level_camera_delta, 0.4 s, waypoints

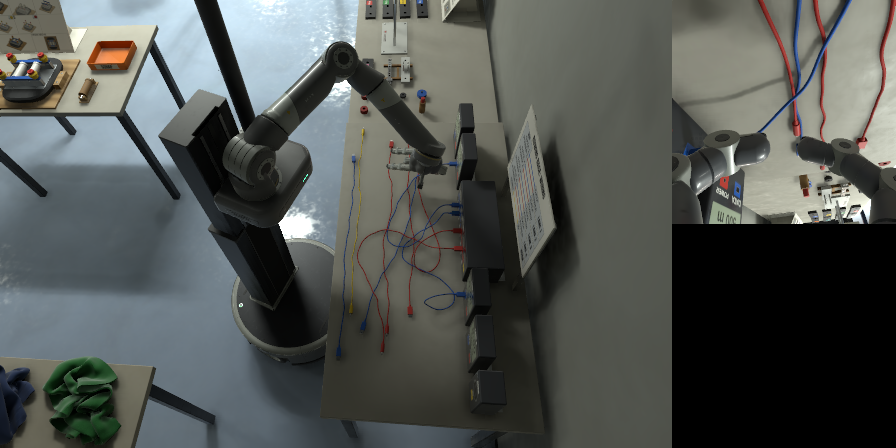R 211 1421 1077, 5 90 44, -94 -11 31, 22, tips 0 -24 158, 30 125 157, 0 21 160, -30 125 157. Base. Camera 1507, -7 86 51, 100 8 0

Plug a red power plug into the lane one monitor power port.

R493520551502474502501t500500500i500500499m500500500r500500499 B500500500
